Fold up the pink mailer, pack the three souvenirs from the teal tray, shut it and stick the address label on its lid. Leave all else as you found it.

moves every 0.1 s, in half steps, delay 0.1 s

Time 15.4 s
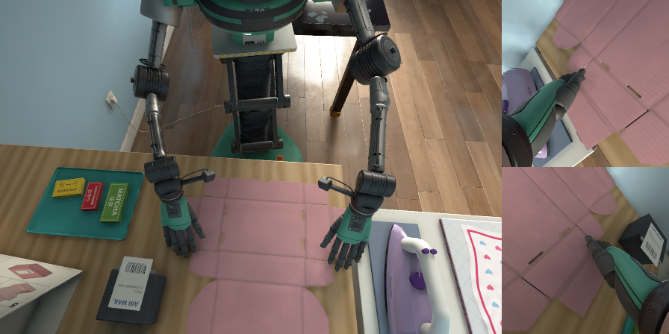C562 R454685308497596528510528405029t556604574i526641600m504655600r482645597l461621588e423640395 L561683299507596527523472593030t555396575i526358599m504345600r483356598l461380589e578617390

R499508497
Rm501498502 Li501498497m500502503
R499506502i501503496 L501508504i501498496m500503504
R503504510i501503495m501498503 L497506514i501497496m500503503
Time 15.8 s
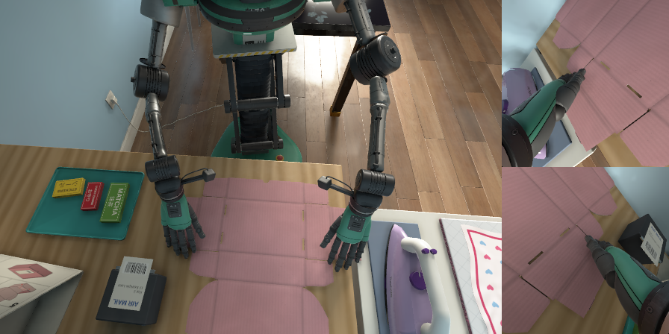C562 R454685307497596527510527404029t556604574i526641600m504654600r482645597l461621588e423641396 L561683299507596526523474594030t555396575i526358600m504344599r483356598l461379588e579617391

R508504520i501503495 L493506525i501497495m500504504
R510504531i501503495m501496505 L495504537i501498495m501505505
R510502542i501502495m502497504 L498502546
R507502551 L500502553
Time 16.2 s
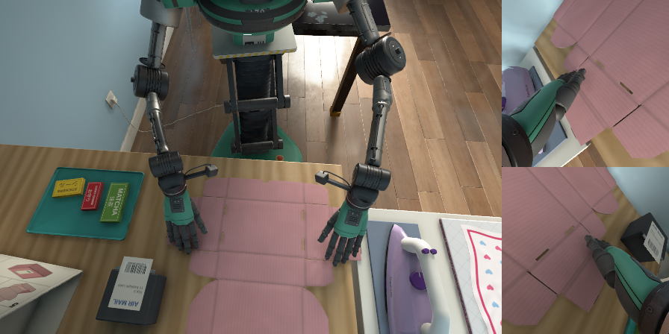C562 R456685312497596527510527404030t556604574i527643598m504656599r482645597l461621588e421642398 L559683304507596526523473594031t555396575i527356596m504344598r483355598l460379588e584620394

R504502554i500500498m501496504 L500504558i500500501
R504502554i500500501m501495505 L502504558i499502503m502505505
R503504556504498501500 L504504559i499502503m502505506
R502504558m501494507 L504502561i500500501m502507508
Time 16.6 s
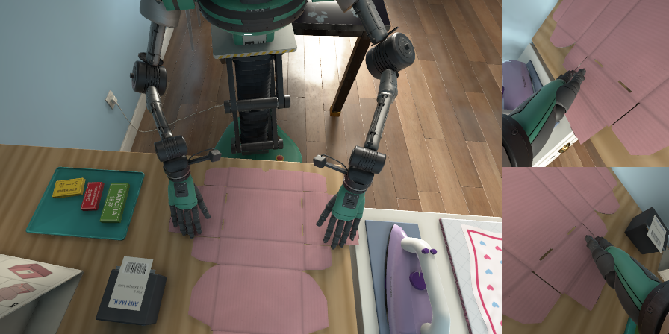C562 R457685324497596527510527404031t556604574i527644596m504655599r482645597l461621588e416646408 L560683317507596526522473594030t555396575i526358597m504345599r483355598l460379588e596624404

R502502558m501495506 L504502561m502508509
R504502559m501494507 L504504561m502506507
R504504559m501494507 L504504561m502506507
R502504558m502494507 L504504561
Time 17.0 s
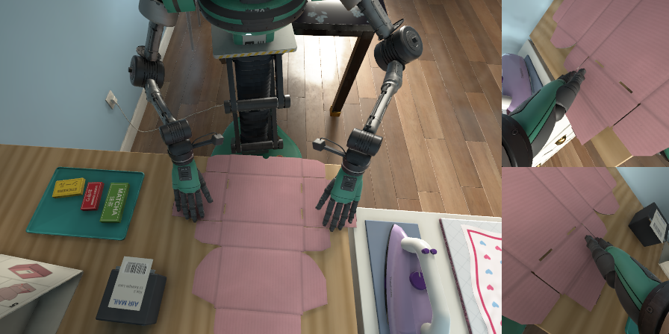C562 R457685335497596527510527404030t556604574i527644596m504654600r482645597l461621588e413647415 L560683327507596526522473594030t555396575i527356597m504346601r483355598l460379588e602624411

R502504558m502493507 L502504560506500500500
R502504558 L502504560
R502504558 L502504560
R500504559m502494507 L502504560
